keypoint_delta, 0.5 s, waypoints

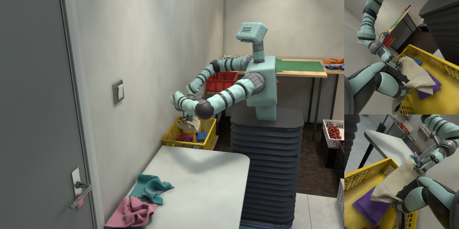R 94 800 1982, -1 100 -3, -29 -4 -96, 2, tips 13 27 105, 18 41 105, 4 43 104. L 54 758 1849, 1 100 4, -29 4 -96, 4, tips 13 -26 106, 23 -42 105, 4 -45 105. Base. Camera 997, -1 36 93, 100 3 0

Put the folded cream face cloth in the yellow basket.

R499596481498501495501501504t502523491i497486493m499495498 L505537500501500504499500496t502474490i493512494m500506497 B500500500
